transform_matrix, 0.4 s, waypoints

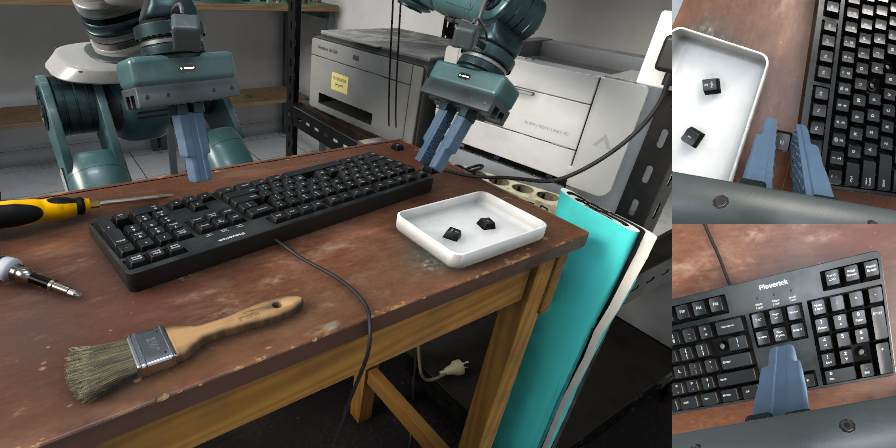R 459 -141 73, 30 -1 -96, -2 -100 0, 0. L 567 137 67, -3 -52 -86, -100 6 -1, 15. Base. Camera 921 -359 289, -64 60 -49, 65 75 7
right matrix: 0.955 -0.017 0.296 0.459 -0.016 -1.000 -0.005 -0.141 0.296 0.000 -0.955 0.073; gripper: 0.000
left matrix: -0.057 -0.998 -0.028 0.567 -0.853 0.063 -0.517 0.137 0.518 -0.006 -0.855 0.067; gripper: 0.015
base: 0.000 0.000 0.000

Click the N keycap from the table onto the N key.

right matrix: 0.955 -0.017 0.295 0.459 -0.016 -1.000 -0.005 -0.141 0.295 0.000 -0.955 0.073
left matrix: -0.514 -0.801 -0.306 0.523 -0.687 0.599 -0.411 0.100 0.513 -0.001 -0.859 0.067; gripper: 0.011
